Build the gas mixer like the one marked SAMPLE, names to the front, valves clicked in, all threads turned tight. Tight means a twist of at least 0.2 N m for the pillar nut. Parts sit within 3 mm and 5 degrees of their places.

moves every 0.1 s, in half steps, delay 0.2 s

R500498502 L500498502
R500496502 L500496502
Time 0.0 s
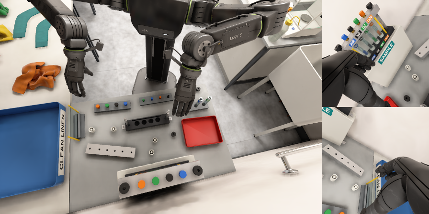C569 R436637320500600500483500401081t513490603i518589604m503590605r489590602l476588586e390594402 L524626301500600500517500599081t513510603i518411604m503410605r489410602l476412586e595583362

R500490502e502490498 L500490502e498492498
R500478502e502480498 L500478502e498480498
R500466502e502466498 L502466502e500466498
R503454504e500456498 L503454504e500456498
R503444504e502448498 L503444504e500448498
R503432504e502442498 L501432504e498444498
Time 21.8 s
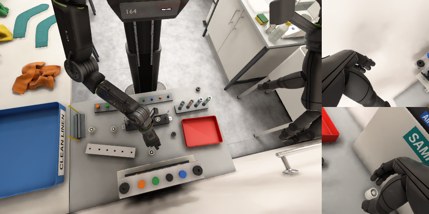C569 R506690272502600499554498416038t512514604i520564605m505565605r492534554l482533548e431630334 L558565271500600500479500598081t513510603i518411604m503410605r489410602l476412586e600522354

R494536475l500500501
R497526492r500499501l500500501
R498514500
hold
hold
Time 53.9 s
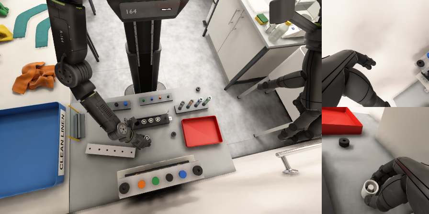C569 R496708279524592530575502434019t512523604i520555605m505554605r491536548l483533545e428625326 L558565271500600500479500598081t513511603i520411604m505410605r491466558l481468552e600522354

Rt500499500i500501500m500501500l500501500 Lt500488501i500514501m500512500
Rt500498500i500502500m500502500l500501500 Lt500487500i500511500m500512500
Rt500498500i500502500m500503500 Lt500488500i500511500m500512500
Rt500498500i500503500m500503500 Lt500488500i500509500m500512500
Rt500494500i500506500m500507500r500499502l500500501 Lt500486499m500506499r500500499l500500499
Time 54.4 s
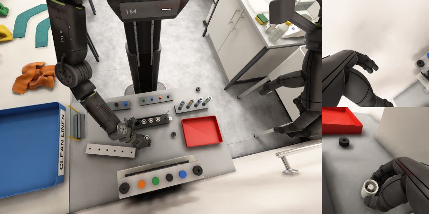C569 R496709279524592530575502434022t512521604i520557606m506555605r491536548l482533545e428625326 L558565271500600500479500598060t513498605i520427606m505423605r492466556l482468550e600522354

Rm500507500r500499504l501500503 Lt500499500i500501500m500501500
Rr500499503 Lt500498500i500503500m500502500
Rr500498503l500500503 Lt500502500i500500499
Rr500498503 Lm500502500
Li500499500r500500501l500500501
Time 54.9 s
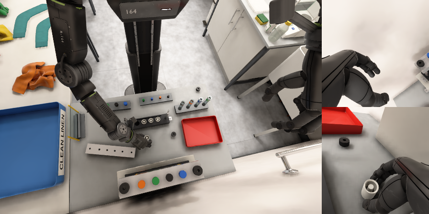C569 R496709279524593530575502434035t512516604i520563606m506563605r492535551l482533548e428625326 L558565271500600500479500598039t513486604i520435606m505433605r492466555l482468550e600522354

R498490502r500500502l500500501 L492506503
R498472502 L481518507500502500500
R494448499498504500500 L463538507500506500500
R483424496494508503500r500501501 L443560510500508500500
R464412489491514507500 L427580512500512500500
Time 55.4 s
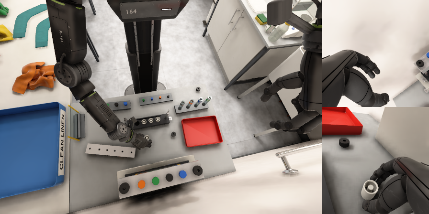C569 R496708279524593530575502434036t512515604i520564606m506564605r492533554l482533550e427625326 L557566271500600500479500598038t513486604i520435605m505435605r492466556l482468550e600522354

R436414477489518510500 L415594514500512500500e473514453
R412422466488522512500 L407600517498514500500e466516446
R395428460486524514500 L406602517498514500500e457518439
R389432457486526516500 L404604518498514500500e454526434
R389434455486526516500 L406606517500514500500e450534430
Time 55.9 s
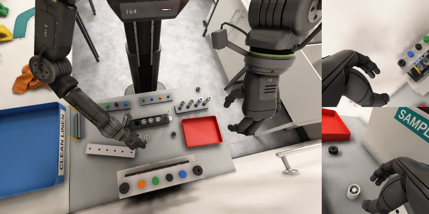C569 R487692275521595522568501427036t512515604i520564606m506564605r492534555l482533550e411618326 L543581273500600500486500599038t513486604i520435605m505435605r492466556l482468550e596524347

R390434453486524516500 L405606515500514502500e443540429
R391436455488524516500 L406606517500516502500e440546430
R393436455488524518500 L407606517498516502500e436550432
R395438456488524518500 L407606517498514502500e432560433
R404442461490522518500 L411608517498514500500
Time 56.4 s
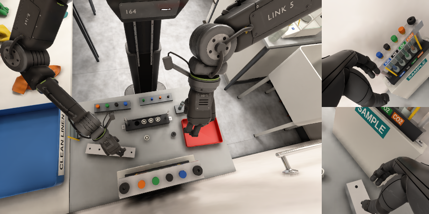C569 R465679265513599509555501416036t512515604i520564606m506564605r492534555l482533550e396609329 L524602276501600500496500600038t513486604i520435605m505435605r492466556l482468550e586530333

R416448465492518515500 L417612516498514500500
R429458472494516513500 L425618515498514500500e449608451
R446466477495512509500 L435622513498514502500e466638462
R464476485495510507500e492488499 L447628510498514502500e481662478
R481484493e493488497 L459632508498514502500e482656490
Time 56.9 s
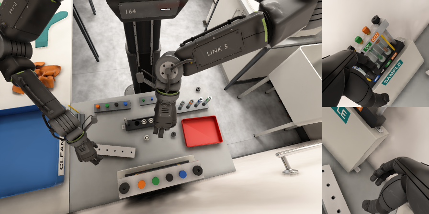C569 R445668257503600502542500409036t512515604i520564606m506564605r492534555l482533550e387601331 L506625278501600499506501600038t513486604i520435605m505435605r492466556l482468550e572545320

L471638508498514500500e484654504
R498496502 L481640507498514500500e484632512
L491622505498512500500e486606516
L499580504
hold
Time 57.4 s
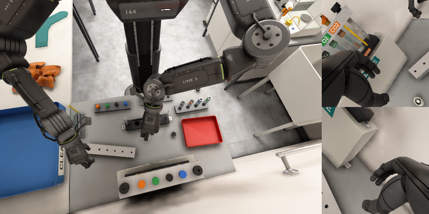C569 R440665255501600500538500407036t512515604i520564606m506564605r492534555l482533550e385598332 L497652280500600499516501599038t513486604i520435605m505435605r492466556l482468550e568575318

hold
hold
hold
hold
hold
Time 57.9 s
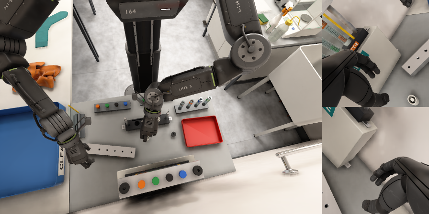C569 R440666255500600500538500407036t512515604i520564606m506564605r492534555l482533550e385598332 L496662280500600498519502598038t513486604i520435605m505435605r492466556l482468550e567583320

hold
R503498504 L503498504
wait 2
L502498502
hold
L502498502
hold
Le510526511
L501498504e520554525
Le524580539
L503498504500500500500e521590548
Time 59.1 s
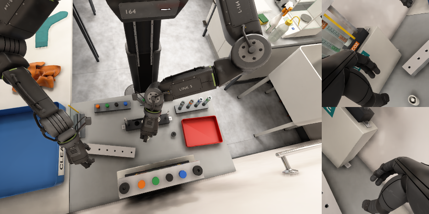C569 R440666255501600500538500407036t512515604i520564606m506564605r492534555l482533550e386598332 L496661280500600498519502598038t513486604i520435605m505435605r492466556l482468550e567583320

L504500501e515590550
Le508570541
hold
hold
hold
